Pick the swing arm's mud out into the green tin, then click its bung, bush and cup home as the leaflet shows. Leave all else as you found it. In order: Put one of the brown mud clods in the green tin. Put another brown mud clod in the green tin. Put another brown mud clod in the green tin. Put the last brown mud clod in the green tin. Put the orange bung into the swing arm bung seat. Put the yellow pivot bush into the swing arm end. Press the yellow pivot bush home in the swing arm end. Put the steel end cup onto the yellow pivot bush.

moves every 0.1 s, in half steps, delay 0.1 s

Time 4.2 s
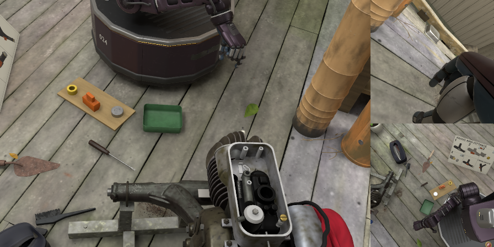C550 R553690476492597476581492442022t513515605i513562605m505536563r492534555l482533550e477672519

R476484463475472514500t500509500i500495500
R477484466477474515500t500503500i500498500
R477486466478474518500t501511497i502486496m500500499r500500499l501500499
R477488466478474518500t500503500i500497500m501500500r500501500l501500500
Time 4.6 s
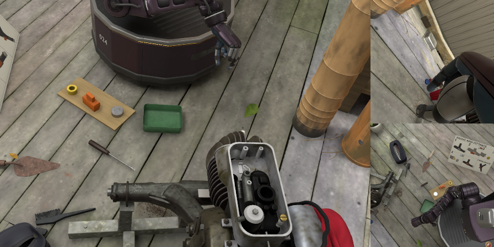C550 R548687468488590458592494461009t513523604i514553605m505536562r492534555l482533550e470669509

R475488465478474518500t501514496i501488496m500500499r500500499l500500499
R477488466479474521500t499498501i498506502m500500501r500500501l500499500
R479488465479476521500i499505501
R477488464479476521500t499494502
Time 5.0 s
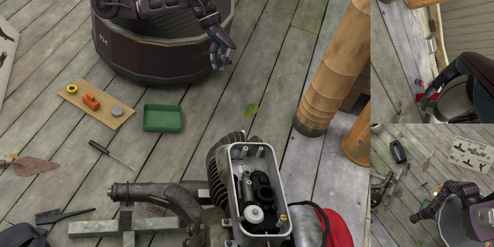C550 R543684460485580441598503479003t513528604i513551605m505536563r492534556l482532550e463664499

R475488465480476522500
R477490466480476523500m500500499l500501500
R477490464481476524500
R476490463481478524500
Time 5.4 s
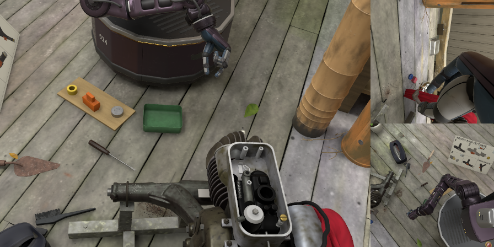C550 R537681452485567428598518495007t512525605i513553605m505537562r492534556l482533550e457658490

R476490463480478526500
R475490461482478527500
R476490459484480528500
R476490459484480528500
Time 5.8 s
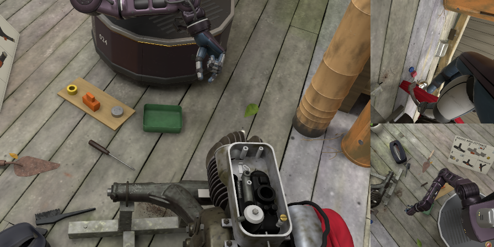C550 R532679443485554417593537507007t512525605i513553605m505537562r492534556l482533550e452651483

R474490458484480528500
R472490457483480530500
R473492455485480530500
R473490451485480530500
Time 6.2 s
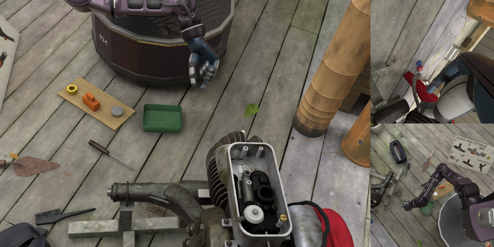C550 R526676432488539409579559515007t512525605i513553605m505537562r492534556l482533550e449643477

R472490448487482531500
R471490450489484532500
R472490448489482532500
R473492446489482532500
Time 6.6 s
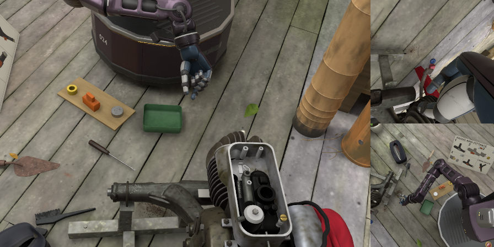C550 R520674421493528404561577519007t512525605i513553605m505537562r492534556l482533550e447635472

R475492443490484533500
R474492440492484534500
R476492441493482532500
R477492442495482533500
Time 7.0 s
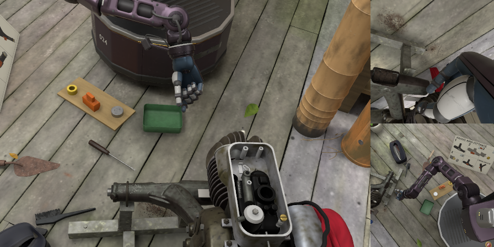C550 R514672408499522402537591520007t512525605i513553605m505537562r492534556l482533550e447630468

R482492442495480533500
R485494444495480533500
R489496446497480534500
R495496451498480530500
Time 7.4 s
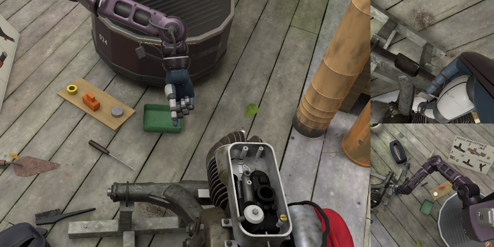C550 R512672397507520402515597521007t512525605i513553605m505537562r492534556l482533550e451627464

R498496459498480526500
R499496470499484520500
R500496482498492513500
R501498494499496506500
